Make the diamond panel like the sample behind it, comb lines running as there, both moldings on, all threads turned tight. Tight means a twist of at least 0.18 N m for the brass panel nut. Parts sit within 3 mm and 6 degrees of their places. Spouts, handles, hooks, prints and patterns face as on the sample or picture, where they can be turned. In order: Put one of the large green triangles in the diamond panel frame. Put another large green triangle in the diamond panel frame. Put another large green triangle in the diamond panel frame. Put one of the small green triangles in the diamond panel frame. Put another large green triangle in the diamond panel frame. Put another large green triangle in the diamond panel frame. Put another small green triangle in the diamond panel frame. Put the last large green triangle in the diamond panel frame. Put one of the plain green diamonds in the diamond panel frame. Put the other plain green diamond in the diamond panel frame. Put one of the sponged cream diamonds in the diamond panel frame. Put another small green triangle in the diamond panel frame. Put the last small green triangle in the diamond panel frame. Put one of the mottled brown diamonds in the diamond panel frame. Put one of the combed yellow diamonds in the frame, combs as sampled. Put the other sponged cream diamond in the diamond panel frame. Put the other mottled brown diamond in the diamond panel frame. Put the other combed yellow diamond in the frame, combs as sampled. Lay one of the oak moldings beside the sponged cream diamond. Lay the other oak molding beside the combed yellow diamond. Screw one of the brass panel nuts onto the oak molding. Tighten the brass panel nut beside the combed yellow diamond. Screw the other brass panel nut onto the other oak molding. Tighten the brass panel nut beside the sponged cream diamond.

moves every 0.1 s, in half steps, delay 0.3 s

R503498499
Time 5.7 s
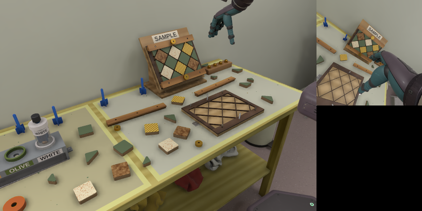C532 R559570481500600500449500586096t515488623i521606624m504606625r487607622l472604602e646480421

hold
Ri501500500r500489501l500498501
Ri502500500m501500500r500458494l502476507
Ri502500500m502500500r502437467l506446496
Rm502500500r503451448l507440468
Rl505463455
Rl501490466
Rl500500486
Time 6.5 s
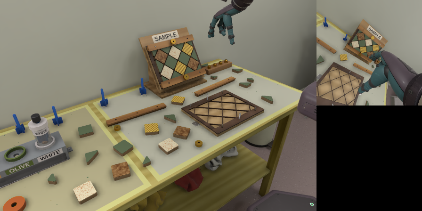C532 R559570481500600500449500586096t515488623i523605624m506606625r489542590l477549597e646480421

Rt500501500i500499500m500499500r500500495l500501494
R500504500500504500500t500512501i500485501m500488500
R494510498500508500500
R481526493500516500500t500514501i501487500m500488500
R469544486500526500500t500512500i501489500m500488500
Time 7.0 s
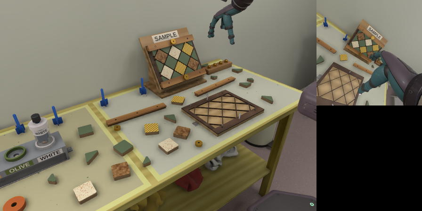C532 R559570481500600500449500586095t515491624i523600625m506603625r490540567l478539560e646480421

R451566478500536500500t500513500i500488500m500488500
R436586472502544501500t500512500i500490500m500488500
R425602468502550501500t500504500i500495500m500495500
R417610465502554501500t500503500i500497500m500495500
R415612464501558503500t500503500m500496500
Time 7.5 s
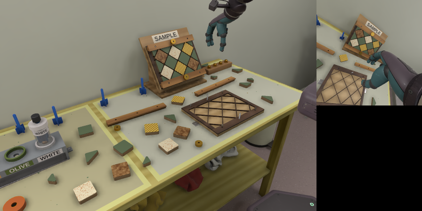C532 R549582478501600500470500595051t515514624i524578625m506581625r490540566l479539560e632482423

R415612464501560503500t500500499m500499500
R415614464499560502500t500508499i500496499m500496499r500501499l500500499
R415614464500560500500t500501500i500499500m500499500r500501500
R415614464500560500500t500507500i500497500m500496499r500500499
R415614464500558500500t500498500i500502500m500501500r500500501
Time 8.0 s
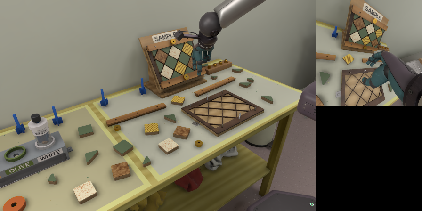C532 R532604471500600500508500600044t515517624i524575625m506577625r490540566l478539560e600498421

R422608464499554502500t500498500i500502500l501500500
R429600467499550502500
R441586474499542502500
R452572479499532502500
R467554485499522502500
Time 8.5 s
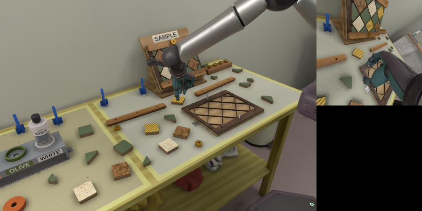C532 R515627464500600500547500588043t515518624i524576625m506576625r490540566l479539559e577528420

R482540491499514502500
R493524495
hold
R503502499
hold
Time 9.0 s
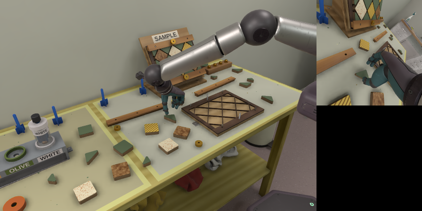C532 R507640461500600500562500579044t515518624i524576625m506576625r490540567l479539559e570547422

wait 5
R504496500
hold
hold
hold
hold
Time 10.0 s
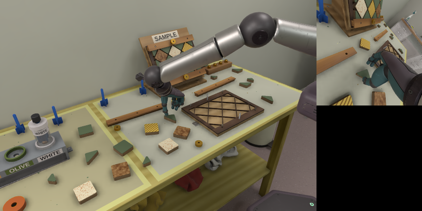C532 R507640461500600500562500579044t515518624i524576625m506576625r490540567l479539559e570547422

R506502496502498501500
R506508491
R507518488501496498500
R506526490501494498500
R506528491
R504520495
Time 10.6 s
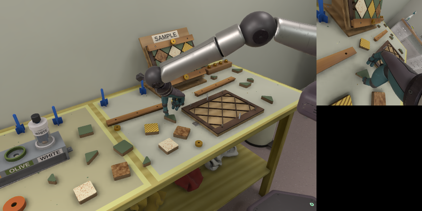C532 R508641460500600501561500579044t515518624i524576625m506576625r490540567l479539559e570547421

hold
R503504499
hold
hold
hold
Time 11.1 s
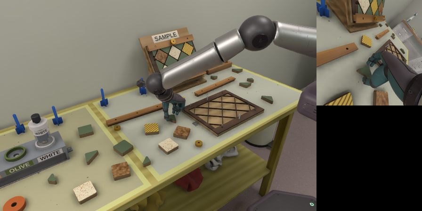C532 R508645459501600501559499581044t515518624i524576625m506576625r490540567l479539559e569549420

R502498501t500505500i500495500m500496500
R502500501
Rm500496500
Rt500503500i500496500m500496500
Rt500503500i500496500m500496500
Rt500503500i500496500m500496500
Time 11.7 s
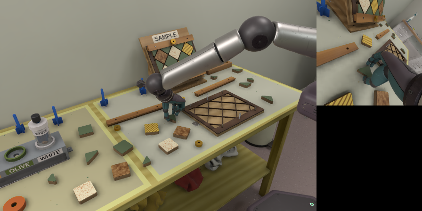C532 R508646460500600501559499581036t515522624i524572625m506573625r490540567l479539559e569550421

Rt500503500i500496500m500496500
Rt500499500i500495500m500496500
Rt500502500i500499500m501500500r500500499
Rt500507498i499499499m500499499r500500498l500500499
R503492499t501513498i499498499m500497499r500500497l500500497
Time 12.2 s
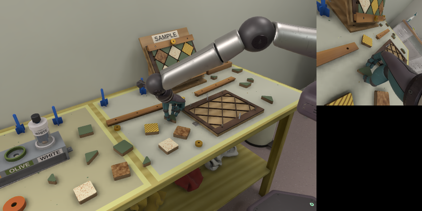C532 R508646460500600501559499581028t515524624i524567625m506568625r490540567l479539559e569550421

R503482499500502500500i499496499r500500497
R514466497500508500500t501510498i499494499m500494498r500500497l501500497
R532452496500514500500t501510498i499493499m500493498r500500497
R561448492500522500500r500500497l501501498
R594454490499530502500r500500497l500500498
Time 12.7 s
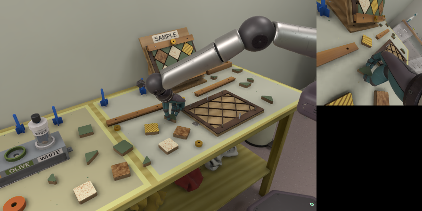C532 R508644459500600501560499580027t515526624i524567625m506568625r490540563l479539556e570548421

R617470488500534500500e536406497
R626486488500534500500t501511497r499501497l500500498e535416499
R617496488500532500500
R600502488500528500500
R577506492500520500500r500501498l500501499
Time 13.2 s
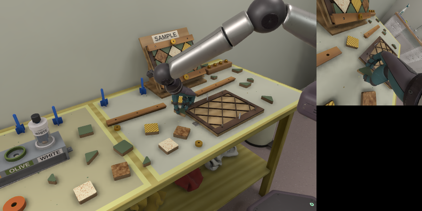C532 R524636458500600500573500568026t515526624i524566626m506567625r491540559l479539553e576530419

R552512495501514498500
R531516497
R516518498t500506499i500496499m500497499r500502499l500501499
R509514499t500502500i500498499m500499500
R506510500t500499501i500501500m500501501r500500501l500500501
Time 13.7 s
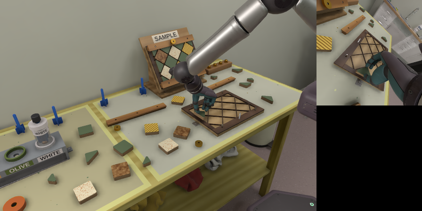C532 R541637456500600501584500555013t516534622i523561625m506562624r490542556l478541551e579523419

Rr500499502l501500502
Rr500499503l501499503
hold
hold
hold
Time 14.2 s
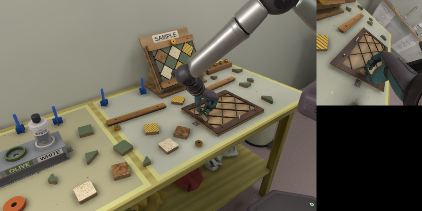C532 R542639455500600501584500554014t516533623i523561624m506562624r490542557l478541552e579524419

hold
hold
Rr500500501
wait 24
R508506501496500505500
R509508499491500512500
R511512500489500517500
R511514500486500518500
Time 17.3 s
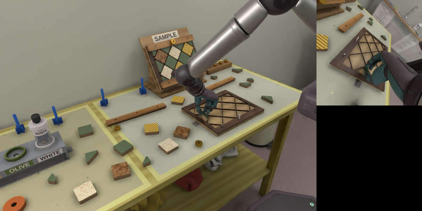C532 R542639455499600500584500554015t516532623i523561624m506562624r490542560l479540554e579524419

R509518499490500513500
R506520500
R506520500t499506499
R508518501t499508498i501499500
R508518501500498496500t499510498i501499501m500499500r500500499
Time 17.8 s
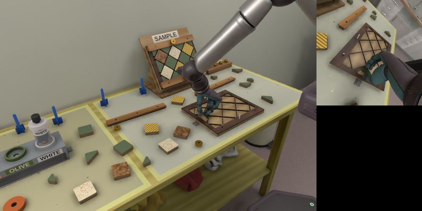C532 R543640455488599494583513554020t517527624i523561624m506562624r490542560l479540554e582519422

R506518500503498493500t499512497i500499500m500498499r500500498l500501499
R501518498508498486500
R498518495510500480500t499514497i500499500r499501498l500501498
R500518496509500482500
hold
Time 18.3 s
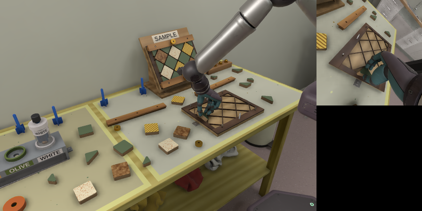C532 R543640455491600496584509554020t516525624i523559623m506560624r490542558l478541553e581520421

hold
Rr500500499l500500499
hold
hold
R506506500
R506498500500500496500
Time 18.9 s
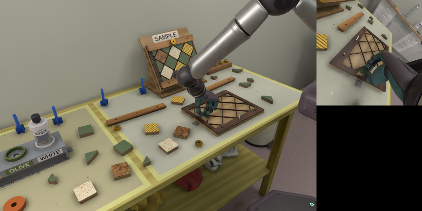C532 R542641455498600501584501554019t516526624i523560623m506560623r490543556l478542551e578524418

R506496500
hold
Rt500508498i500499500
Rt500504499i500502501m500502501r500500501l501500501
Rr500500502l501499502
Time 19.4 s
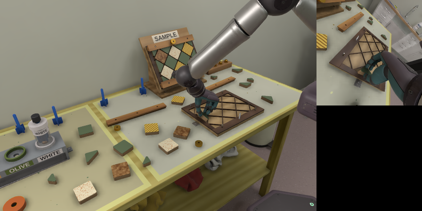C532 R542640455499600501584500554014t516531624i523559624m506560623r490543556l478542551e578524418

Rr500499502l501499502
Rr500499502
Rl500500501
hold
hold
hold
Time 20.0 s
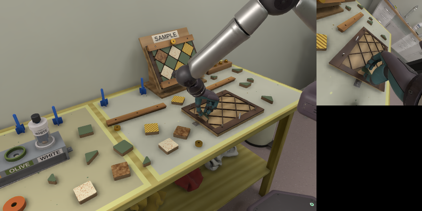C532 R542640455500600501584500554017t516530624i523561625m506562624r490541559l478541554e579524418

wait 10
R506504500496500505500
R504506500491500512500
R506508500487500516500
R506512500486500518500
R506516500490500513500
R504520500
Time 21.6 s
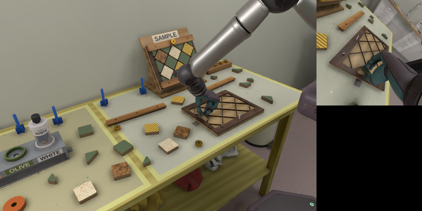C532 R542640455494600497584506554017t516530624i523561624m506562624r490541559l478541554e580521420

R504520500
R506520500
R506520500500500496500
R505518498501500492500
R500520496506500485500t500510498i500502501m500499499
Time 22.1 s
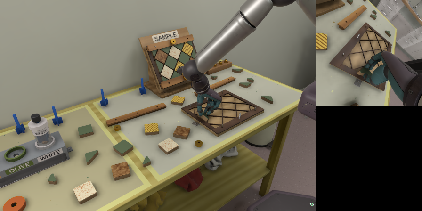C532 R543640456488599495584513553019t516526624i523558623m506562624r490541559l478541554e582519421

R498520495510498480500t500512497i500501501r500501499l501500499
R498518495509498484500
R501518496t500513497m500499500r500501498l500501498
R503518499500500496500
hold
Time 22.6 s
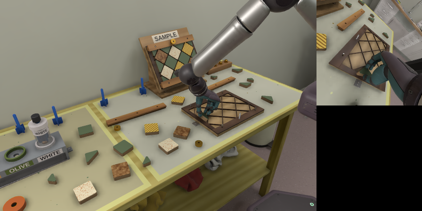C532 R542641455497600500584502554019t516526624i523559623m506561623r490542559l479541553e579524418

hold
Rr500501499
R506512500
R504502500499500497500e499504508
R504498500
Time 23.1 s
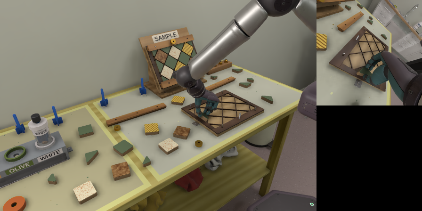C532 R542641455499600501584500554019t516526624i523560623m506560624r490543557l478542552e578525418

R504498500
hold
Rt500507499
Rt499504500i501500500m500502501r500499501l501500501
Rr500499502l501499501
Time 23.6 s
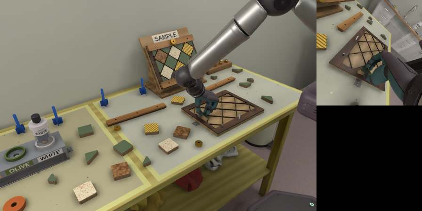C532 R542640455500600501584500554015t516531623i523561624m506560624r490543556l478542551e578524419

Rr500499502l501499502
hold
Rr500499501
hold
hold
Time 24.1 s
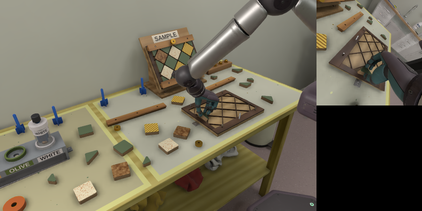C532 R542640455500600501584500554017t516530624i524560624m506562624r490541559l479541553e579524419

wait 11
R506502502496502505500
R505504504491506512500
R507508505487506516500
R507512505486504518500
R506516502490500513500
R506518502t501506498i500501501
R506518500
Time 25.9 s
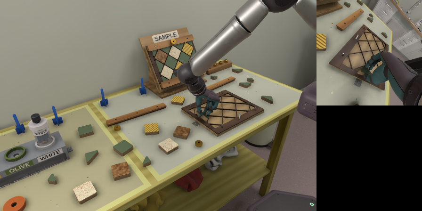C532 R542640455492600495586510551017t515529625i524560624m506562624r490541559l479541553e581521422

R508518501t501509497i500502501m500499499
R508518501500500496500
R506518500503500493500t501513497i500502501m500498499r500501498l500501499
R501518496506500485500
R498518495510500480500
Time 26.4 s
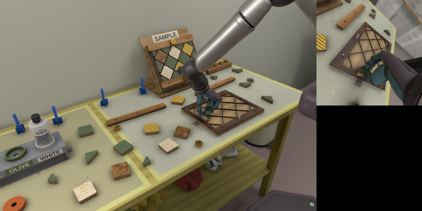C532 R543640456488599494585513551019t514526624i523557623m506562624r490541559l479541553e581519423

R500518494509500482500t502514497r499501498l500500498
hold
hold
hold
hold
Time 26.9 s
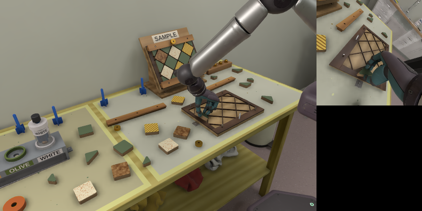C532 R542641456498600501586502551018t514526624i523557622m506560623r490543557l478541551e578525419

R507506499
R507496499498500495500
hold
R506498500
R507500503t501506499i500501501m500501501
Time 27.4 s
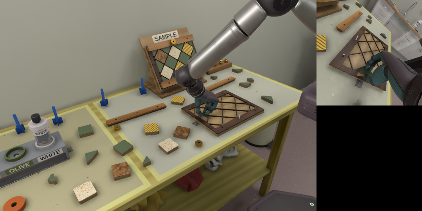C532 R542640455499600501586501551016t514528624i523559623m506560623r489543556l478541551e578525419

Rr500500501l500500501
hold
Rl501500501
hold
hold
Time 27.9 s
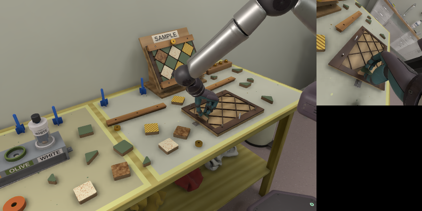C532 R542640455500600500586500551016t515530624i523560625m506561624r490543557l478541552e578525419

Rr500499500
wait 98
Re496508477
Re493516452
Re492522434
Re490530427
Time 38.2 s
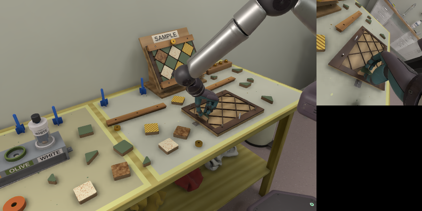C532 R542640455500600500586500551016t515530624i523560625m506561624r490542557l478541552e578525419

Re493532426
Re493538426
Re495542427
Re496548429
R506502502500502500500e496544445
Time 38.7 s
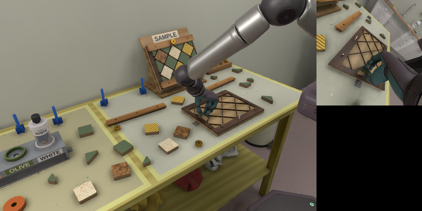C532 R542640455500600500586500551016t515530624i523560625m506561624r490542557l478541552e577529405

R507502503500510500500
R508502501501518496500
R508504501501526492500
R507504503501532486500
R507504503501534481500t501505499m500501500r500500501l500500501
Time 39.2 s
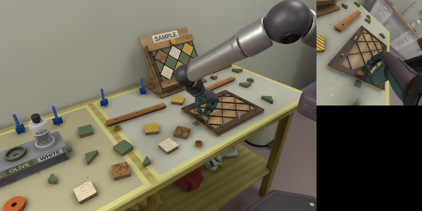C532 R542640455500600500588500547016t515530624i523560625m506561624r490542557l478541552e576536395

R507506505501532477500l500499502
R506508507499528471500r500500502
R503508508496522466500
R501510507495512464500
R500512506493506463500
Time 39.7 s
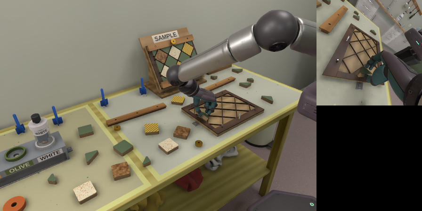C532 R543640455512599499596488527020t513527624i523560625m506562624r490542559l478540553e572544402

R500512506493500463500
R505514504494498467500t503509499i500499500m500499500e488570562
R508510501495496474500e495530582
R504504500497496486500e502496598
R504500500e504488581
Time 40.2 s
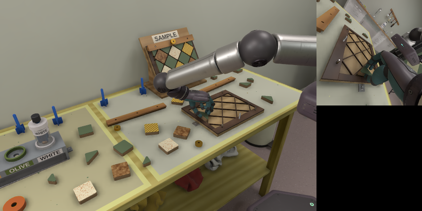C532 R542641455536593494591466524018t513528624i523560625m506562624r490542559l478540554e568560413

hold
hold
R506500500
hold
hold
